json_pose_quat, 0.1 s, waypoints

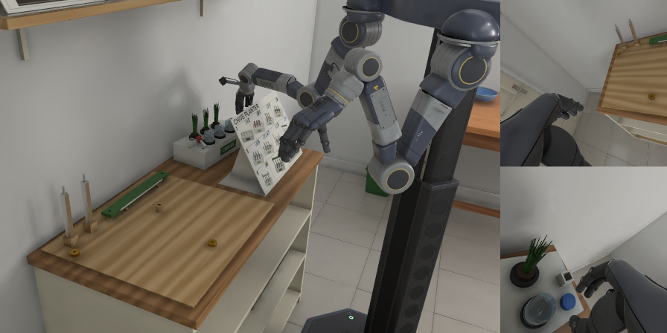R 266 -740 147, 0 0 -100, -24 -97 0, 34, tips 15 23 125, 24 71 125, 6 72 126, -10 40 62, -22 39 58. L 428 145 385, 0 0 -100, -100 0 0, 96, tips 15 12 123, 21 -106 124, 4 -106 125, -13 -107 122, -28 -104 102. Base. Camera 924 1025 835, -34 -83 -45, -93 35 5
{"right": {"position": [0.266, -0.740, 0.147], "rotation": [0.002, 0.992, -0.122, 0.002], "gripper": 0.034, "thumb": [0.015, 0.023, 0.125], "index": [0.024, 0.071, 0.125], "middle": [0.006, 0.072, 0.126], "ring": [-0.010, 0.040, 0.062], "little": [-0.022, 0.039, 0.058]}, "left": {"position": [0.428, 0.145, 0.385], "rotation": [0.000, 0.707, -0.707, -0.001], "gripper": 0.096, "thumb": [0.015, 0.012, 0.123], "index": [0.021, -0.106, 0.124], "middle": [0.004, -0.106, 0.125], "ring": [-0.013, -0.107, 0.122], "little": [-0.028, -0.104, 0.102]}, "base": [0.000, 0.000, 0.000]}

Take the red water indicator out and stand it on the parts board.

{"right": {"position": [0.271, -0.729, 0.150], "rotation": [0.001, 0.997, -0.081, 0.002], "middle": [0.006, 0.072, 0.125], "ring": [-0.009, 0.041, 0.061], "little": [-0.021, 0.039, 0.058]}, "left": {"rotation": [0.001, 0.707, -0.707, -0.001]}}
